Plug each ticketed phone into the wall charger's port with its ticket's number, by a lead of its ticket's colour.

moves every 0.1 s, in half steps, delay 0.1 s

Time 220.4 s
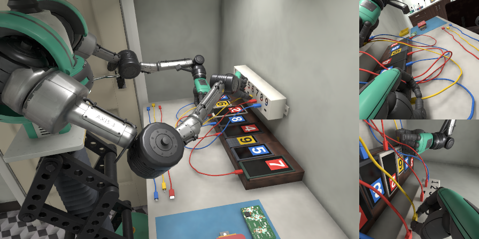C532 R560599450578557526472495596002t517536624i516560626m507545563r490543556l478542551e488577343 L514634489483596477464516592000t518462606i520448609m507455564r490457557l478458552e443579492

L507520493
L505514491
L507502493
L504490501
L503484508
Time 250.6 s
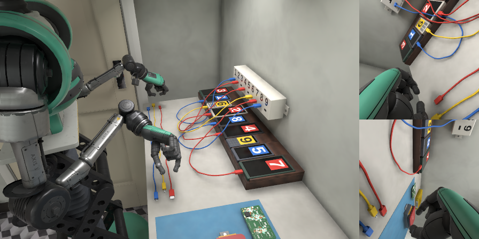C532 R490619376515555418599498517011t515528625i515565625m506544574r490540566l478539559e420605337 L467626510494595530402499483006t518468606i518438608m506457574r490459565l479461560e369604469

hold
R499520499 L500512497491498498500
R501542499500502500500 L504528496483498495500
R503556497499504501500 L505542494474496495500
R504560498499504501500 L507550493470494494500
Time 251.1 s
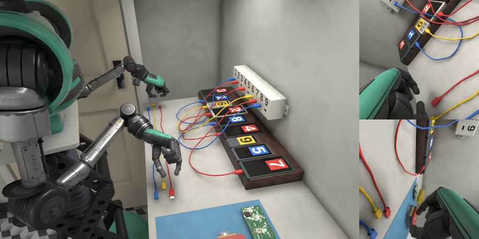C532 R490623375515555418599498516011t515528625i515565625m506544574r490540566l478539559e420605337 L467629509495597524402499482006t518468606i518438608m506457574r490459565l479461560e370604468

R501558499500502500500 L507550493471494493500
R500552500500502500500 L504546496476496494500
R500542500 L503538497484498496500
R500530500 L501530499
R496518499 L497520500
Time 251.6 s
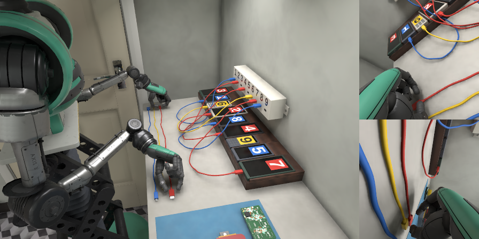C532 R491638375512554417599499514011t515528625i515565625m506544574r490540566l478539559e419605338 L469641507499600501402499478006t518468606i518438608m506457574r490459565l479461560e371604466

R493508499 L496512502500500500500
R493506499 L497506500
Rt502500500
Rt502499500
R497504497t503499500i501497500 L500502500
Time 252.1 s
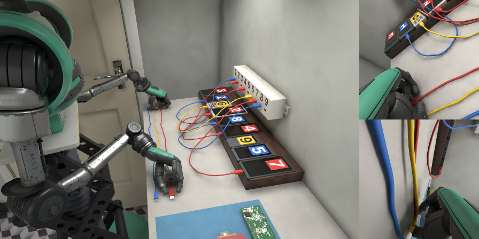C532 R490640375512554417599498514011t513529624i515567626m506544574r490540566l478539559e418605338 L468644507499600501402499478006t518468606i518438607m506457574r490459565l479461560e370604465

Rt502502500i500496500 Lt500497500i500502500
R497502497t502504500i501494500 Lt500495500i500504500
Ri501493499
R499500499t501504500i501492499 Li500504501
Rt501504500i501492499 Li501504501
Lt500499500i501504500
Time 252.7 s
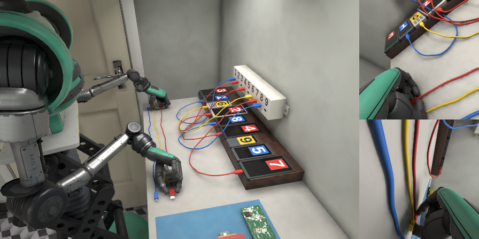C532 R490639375512554417599499514006t514533624i515564626m506544574r490540566l478539559e418605337 L468644507499600501402499478000t518464606i518442607m506457574r490459565l479461560e370604465

Rt501503499i501494498 Lt500498500i501505500
R499502499t502512496i503485495m500500498r500500498l501500498 Lt500497500i500505500
Rt503521491i504477490m500500497r500500497 Lt500502500i499500500
Rt503524490i505475489m500500497l501500497 Lt501496497i501505497m500500499l500500499
Ri505475489m500500497r500500497 Lt501490494i502510494m500500497r500500497l500500497
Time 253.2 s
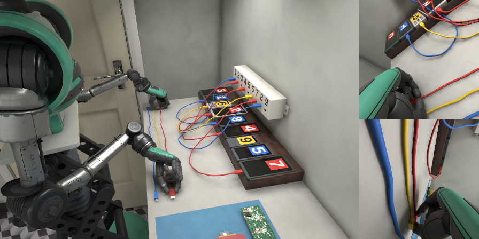C532 R490639375512555417599499514002t515535624i515561625m506544573r490540564l479539558e418605337 L468644507499600501402499478000t517463607i519446608m506457574r490459565l479461560e370604465

Rm500500497r500500497l501500498 Lt502485492i503513492l501500497
Rm500500497r500500497l500500498 Lm500500497
Rm500500497r500500497l500500498 Lt501490495i501510494m500500497r499500497l501499498
R500494500 L500494500t501494497i501507496m500500497l500500498
R501478501499498504500m500500497r500501497l500501498 L501478499500504500500t501497499i501504498m500500497r500500497l500500498
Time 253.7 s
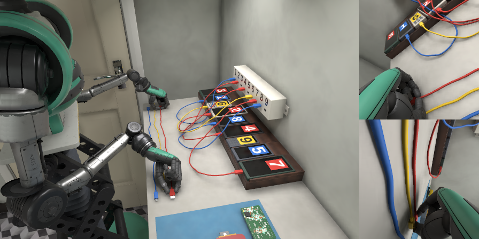C532 R490639375512554417599499514001t515536623i515561625m507544568r490540560l479539555e418605337 L468644507499600501402499478000t517461605i519447607m507457570r490459562l479460556e370604465

R506456505498494511500t502520492i504477491m500500497l500501498 L506458497500512500500i500504498r500499499l500500499
R509442514497490521500t502513496i503484495m500500497r500501498l500501498 L511440494500522500500m500500501r500499500
R517436529497482524500t501509497i502488496m500500497r500501498e528506520 L519430491503530500500
R525440550496474519500m500501498l500501499e536506525 L532422486508532500500r500500502l500500501
R529448565498468511500r499501499 L545424484511530500500
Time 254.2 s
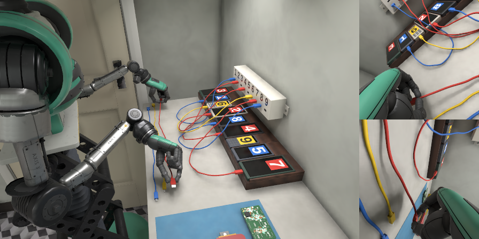C532 R492628378512555417597512522002t515535624i516561626m507544564r490541557l478541552e421606339 L471633505499600502400499492000t518462606i519447608m507457569r490459560l479460554e372603472

R533458574502464504500r499502499l500501499 L553432481515528498500e554494536
R533466577504464498500t502514496i502487496 L559450481518528498500
R531468578506464497500t502516495i503484495 L560472479521528498500
R533468579506462497500t502519493i503482493 L556492481520524496500
R533470579506462497500t503520492i504479491 L545504484515520498500
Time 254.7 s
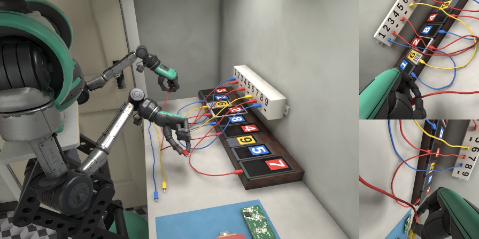C532 R501617397535556425585515551003t515535624i516560626m507545563r490543556l478542551e430607347 L485618501503598517402499519000t518462606i519447608m507457569r490459562l478460555e385601482

R534472578506464497500t503523491i504477490e560492512 L529506489510514498500
R533472577506464497500i504476489e579486503 L513504495
R534472575506462497500t504524490e593478496
R534474575506462497500e586476501
R537476575506464497500e564478507
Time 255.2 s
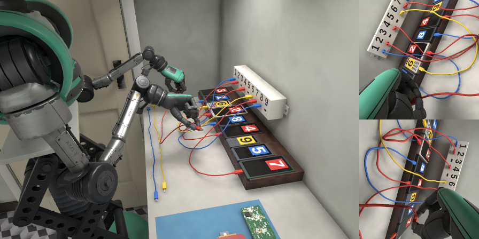C532 R511609419560557444563510577002t514535624i516559625m507545563r490543556l478542551e447604351 L492619499506597524404499529000t518462606i519447608m507457569r490459562l478460555e390600484

R536476576507464498500
R534476578507462498500
R534478575506462497500 L500500500
R537478575506462497500e557470509
R537480575507462498500e564464507
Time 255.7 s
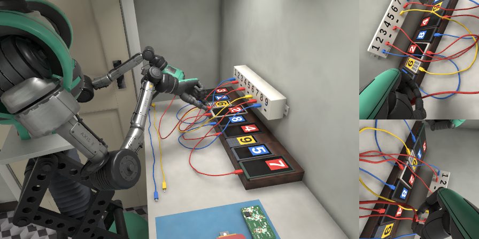C532 R521602441577556469534506594002t514535624i516560625m507545563r490543556l478542551e460599355 L492619499506597524404499529000t518462606i519447608m507457569r490459562l478460555e389600483

R538480574506464500500e551466512
R538480574504464498500
R541482576506462497500
R547488573507464498500
R555496564506470500500
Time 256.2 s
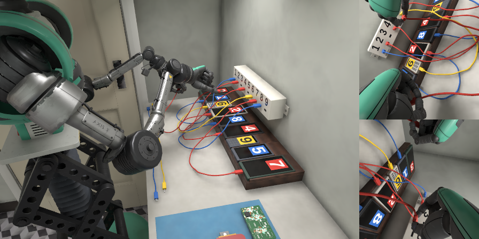C532 R532597462584554498501502600002t514535624i516560625m507545563r490543556l478542551e474590360 L492618499506597524404499529000t518462606i519447608m507457569r490459562l478460555e390600483

R561506551504478498500
R559516536503484500500
R555522520
R541518508
R520510502
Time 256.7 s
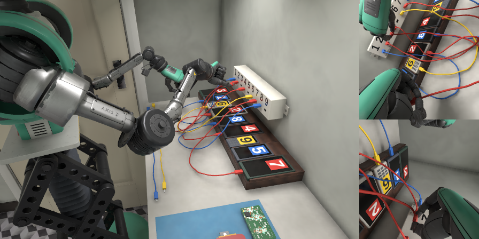C532 R547598475583554515483500599002t514535624i516560625m507545563r490543556l478542551e481581367 L492619499506597524404499529000t518462606i519447608m507457569r490459562l478460555e390600483

Rt504522491i504479491
Rt503514495i502486495
Rt503510497i502490497
Rt502508497i501491497
Rt501508498i501492498
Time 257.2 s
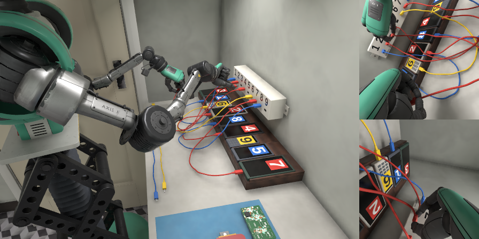C532 R549599475583554515483499599003t515535624i516560625m507545563r490543556l478542551e482580368 L492619499506597524404499529000t518462606i519447608m507457569r490459562l478460555e390600483

Rt501507498i501493498
Rr500500501l500500501
Rt501507498i501494498m500500501
Rt501506498r500499501
Rm500500502r500499501l501499501
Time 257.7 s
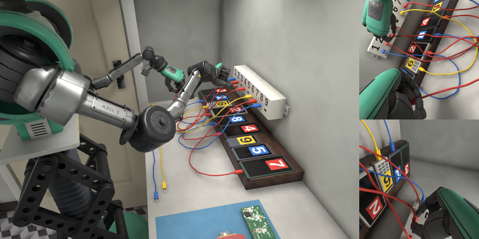C532 R549599475583554515483499599004t516534624i516561626m507545563r490543556l478542551e482580368 L492619499506597524404499529000t518462606i519447608m507457569r490459562l478460555e390600483

Rt500506499
Rr500500501
Rt500506499m500499501l501500501
hold
Ri501495499
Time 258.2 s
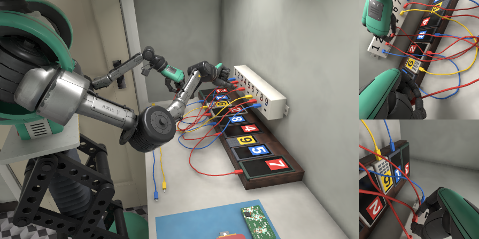C532 R549600475583554515483499599004t515534624i516561625m507545565r490542558l478541552e482580368 L492619499506597524404499529000t518462606i519447608m507457569r490459562l478460555e390600483

hold
R499498501
hold
hold
R506500500503502503500
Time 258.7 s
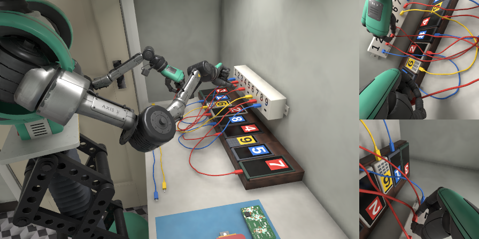C532 R549599476583554515483499599003t515534624i516561626m507544565r490542558l479541553e482580368 L492619499506597524404499529000t518462606i519447608m507457569r490459562l478460555e390600483

R511500502504506504500
R514500505506506505500
R512500505504506504500
R507496504
R504494501
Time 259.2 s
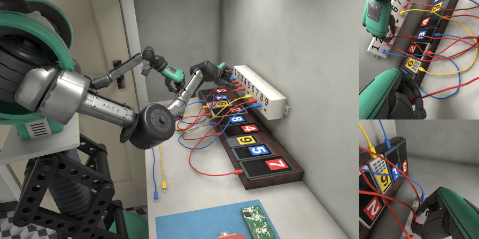C532 R552600476582556514486496599003t515534624i516561626m507544565r490542558l479541553e481579370 L492619499506597524404499529000t518462606i519447608m507457569r490459562l478460555e390600483

R504494496
R502498491
R501502493
R503504497
R502502504
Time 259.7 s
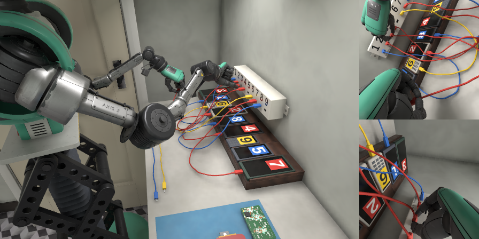C532 R553599475582556513487495599003t515534624i516561626m507544565r490542558l479541553e482579370 L492619499506597524404499529000t518462606i519447608m507457569r490459562l478460555e390600483

R500500508
R502498507i500494498
R503496503m500500501r500500501
R504496498501498501500
R506498497t500507498i501493498
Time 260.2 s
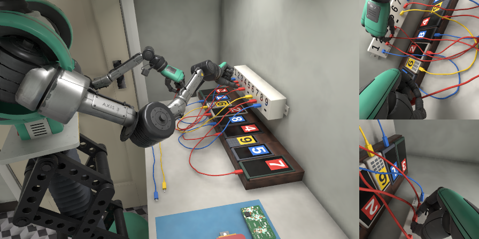C532 R553599476582556513488495599003t516534624i515561626m507544565r490542558l479541553e482579371 L492619499506597524404499529000t518462606i519447608m507457569r490459562l478460555e390600483

R507500498500498500500t500508498i501491498m500501499r500500499l500500499
R507502498500496500500t500509497i502490497m500501498r500500498
R508504497t500510497i502489497r500501498l500501498
R508504497500498500500t499511496i502488496m500500498r500501498
R510504498t499512496i501487496
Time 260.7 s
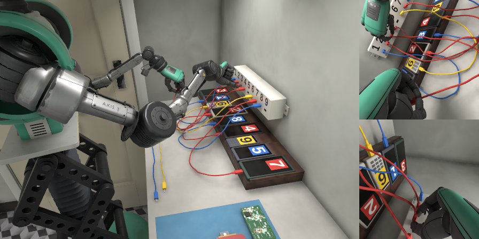C532 R553599476581556516485494599003t516535624i516561626m507545564r490542557l478541552e483578370 L491618499506597524404499529000t518462606i519447608m507457569r490459562l478460555e390600483

Rt499511496i502487496
hold
hold
Rt500517494i503480492
Rt501522491i504475489
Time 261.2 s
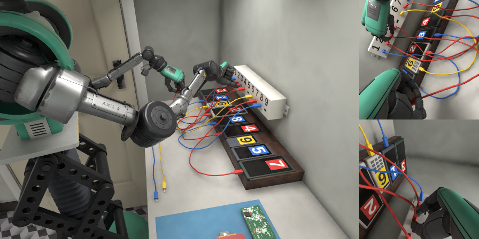C532 R553599476581556516484494599002t516535624i516561626m507545563r490543556l478542551e483578370 L491618499506597524404499529000t518462606i519447608m507457569r490459562l478460555e390600483

R508502497499498499500t501523491
R510502495499496499500
R513504498500498500500
R514504499
R515504498
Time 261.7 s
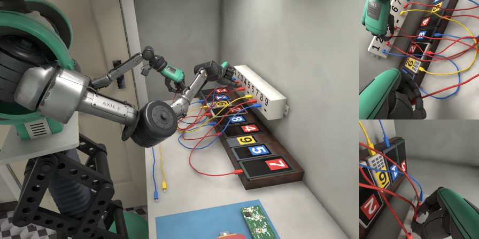C532 R554599476581556518482494598002t516536624i516560625m507545563r490543556l478542551e483577369 L491618499506597524404499529000t518462606i519447608m507457569r490459562l478460555e390600483

R518504498
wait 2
Rt500523491
hold
Rt500527488i505472487
Rt501532484i507467483
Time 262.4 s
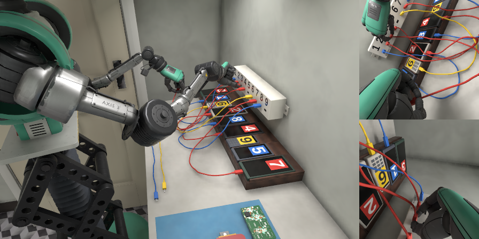C532 R554599476581556518482494598002t516536624i516560625m507545563r490543556l478542551e484577370 L491618499506597524404499529000t518462606i519447608m507457569r490459562l478460555e390600483

Ri506466482
R517504497t501532484i506466482
R521504498
R524506498
R524506498
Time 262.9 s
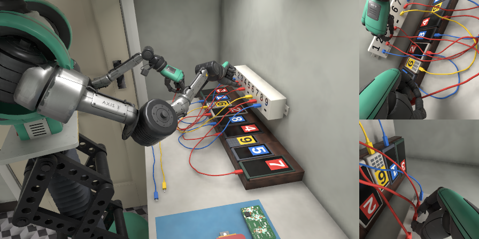C532 R555599476581556518482494598001t516536623i516560625m507545563r490543556l478542551e484576370 L491618499506597524404499529000t518462606i519447608m507457569r490459562l478460555e390600483

R527508498t503532484
R530508497
R530508497
R527506498
R527506498
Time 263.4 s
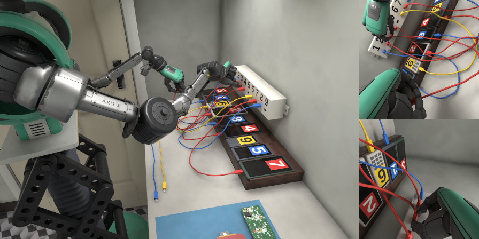C532 R556599476581556518482494598001t517536623i516560625m507545563r490543556l478542551e484576370 L491618499506597524404499529000t518462606i519447608m507457569r490459562l478460555e390600483

R524506498
R518506498
R513504498
hold
hold
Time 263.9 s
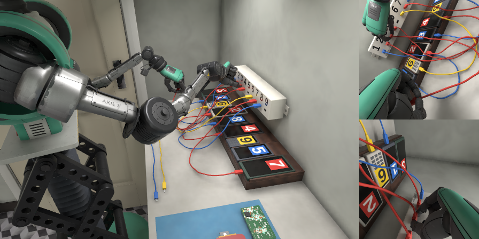C532 R556599476581556518482494598001t518536623i516560625m507545563r490543556l478542551e484576370 L491618499506597524404499529000t518462606i519447608m507457569r490459562l478460555e390600483

hold
R503502500500500500500
hold
hold
hold
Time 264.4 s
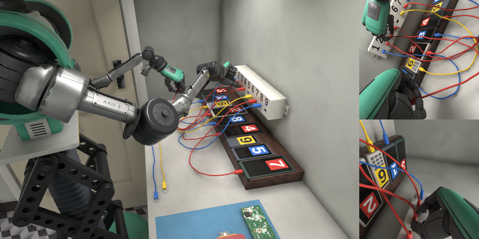C532 R556599476581556518482494598001t517536623i516560625m507545563r490543556l478542551e484576370 L492618499506597524404499529000t518462606i519447608m507457569r490459562l478460555e390600483

R500500500
hold
hold
hold
hold
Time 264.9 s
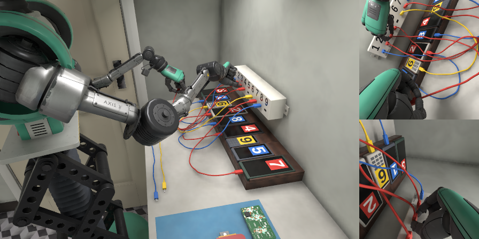C532 R555599476581556518482494598001t517536623i516560625m507545563r490543556l478542551e484576370 L492619499506597524404499529000t518462606i519447608m507457569r490459562l478460555e390600483

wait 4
Rt502519493i503480492
Rt500502500i500498500
Rt500499500i500501500
Rt500499500i500501500
R500500500t500499499i500502499
Rt500498500i500502500
Rt500497500i500504500
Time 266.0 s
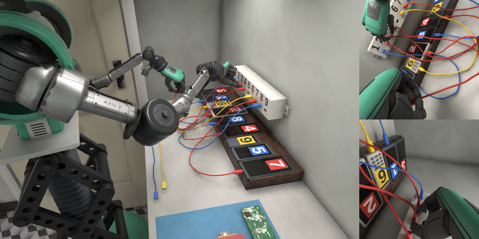C532 R555599476581556518482494598006t517533624i515563625m507545563r490543556l478542551e484576370 L492619499506597524404499529000t518462606i519447608m507457569r490459562l478460555e390600483

Rt500497500i500502500
Rt500497500m500499503r500499502l500499501
Rt500497500
R499494499 L487496499500502497500
R497480497t500497500r500500501l500500501 L457488499494504492500
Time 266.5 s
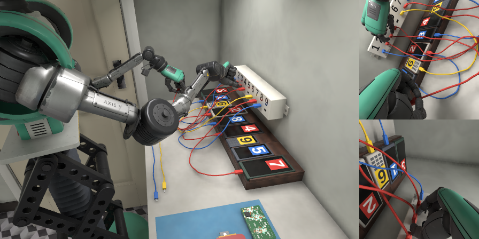C532 R555599477581556518482494598009t516531623i516565625m507544565r490542558l478541552e484576370 L492618499506597524404499529000t518462606i519447608m507457569r490459562l478460555e390600483

R484464494 L426480500487504485500
R457452490m500500502r500500502l500500503 L402472502482506481500e394498476
R433458481500506503500t499500501m499500505r500500503l500500503 L390468502479508478500e387494463
R422476466500516506500r500498506l501498505 L387468502478508477500e389488449
R419498452500526508500m500501504l501498503 L397474500481508480500e406484446
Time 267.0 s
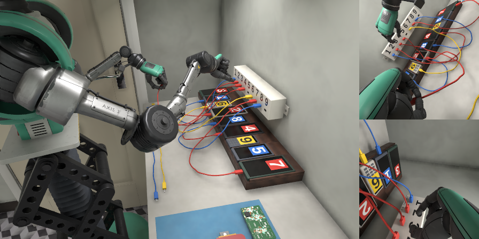C532 R545590473580557516485494599012t516528624i516566625m506543569r490542561l478541555e483578366 L470612499523597510408519533000t518462606i519447608m507457569r490459562l478460555e368600479

R420510445500532511500m500500502l500500502e464544472 L415478501485508484500e430484449
R421520441499534513500m500500502r500500502l500500502e466538474 L442486501488506489500
R423524442498534511500m500500502e469532477 L472494501
R423524442499534513500m500500502e468530481
R424524444499534513500m500500502
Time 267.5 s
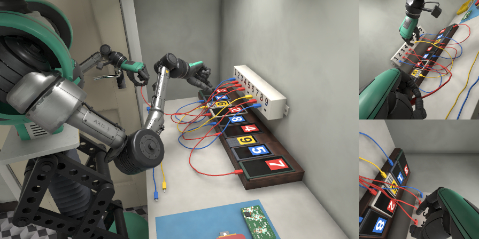C532 R523594458576565494513493599012t515528625i516566625m506544573r490540566l478539559e474589358 L454608498534594498412533535000t518462606i519447608m507457569r490459562l478460555e351597468

R423526442498534511500l501500500
R423526442498534511500 Lm500500501l501500501
R423526442499534513500 Ll501500500
R423528442499534513500 L500498500
R429526448499530510500 Lr500500499
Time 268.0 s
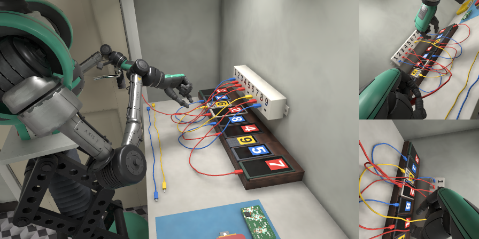C532 R503602442563573474542496590011t515528625i516566625m506543574r490540566l479539559e463598355 L454608498534594498412532535000t518462606i519447608m507457570r490459562l479460556e351597468

R442520457498526509500
R462514470499518507500
R481508488
hold
hold
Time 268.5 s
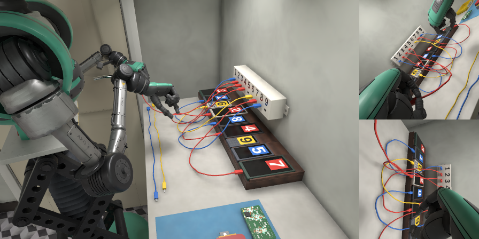C532 R491606434554577465556499583011t515528625i516566625m506543574r490540566l479539559e455602353 L454608498534594498412532535000t518462606i519447608m507457570r490459561l479460555e351597468

hold
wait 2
B501499493
B504498481
R501500499 B507497466
B510496452
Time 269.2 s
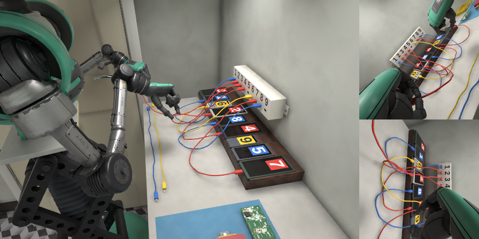C532 R492605432553577463558499581011t515528625i516566625m506543574r490540566l479539559e454602352 L457608497534594497413533537000t518462606i519447608m507457570r490459561l479460555e354597470

B512495441
B513494433
B514494428
B514493425
B514493427
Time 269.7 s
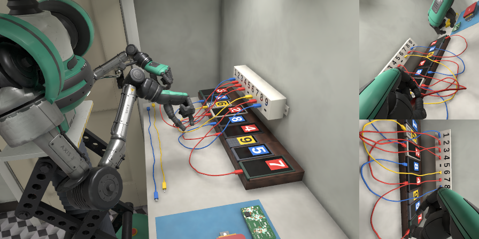C532 R504606411543577453575499566011t515528625i516566625m506543574r490540566l479539559e449602341 L484608482532594490423532555000t518462606i519447608m507457570r490459561l479460555e377597478

B513494432
B511495440
B509496450
B507497463
B505498477
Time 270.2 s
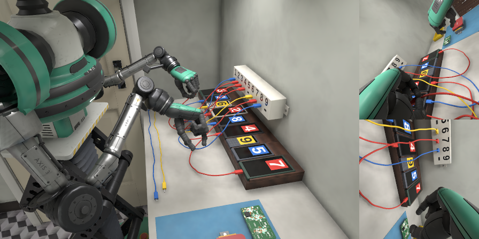C532 R511606385531577444588499547011t515528625i516566625m506543574r490540566l479539559e441602331 L508608459529594483438532572000t518462606i519447608m507457570r490459561l479460555e403597481

hold
hold
hold
hold
hold
